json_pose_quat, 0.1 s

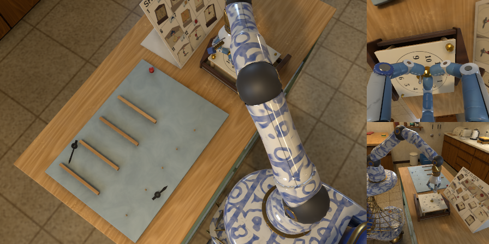R 478 -336 129, 0 0 -100, 70 -71 0, 10, tips 0 -15 131, 11 6 132, -11 6 132. Base. Camera 210 279 1213, 22 -28 -93, -82 -57 -3
{"arm": {"position": [0.478, -0.336, 0.129], "rotation": [0.001, 0.924, 0.381, 0.001], "gripper": 0.010, "thumb": [0.000, -0.015, 0.131], "index": [0.011, 0.006, 0.132], "middle": [-0.011, 0.006, 0.132]}, "base": [0.000, 0.000, 0.000]}

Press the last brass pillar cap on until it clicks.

{"arm": {"position": [0.440, -0.374, 0.130], "rotation": [0.001, 0.929, 0.369, 0.001], "gripper": 0.000, "thumb": [0.000, -0.007, 0.126], "index": [-0.002, 0.000, 0.123], "middle": [0.001, 0.000, 0.123]}}
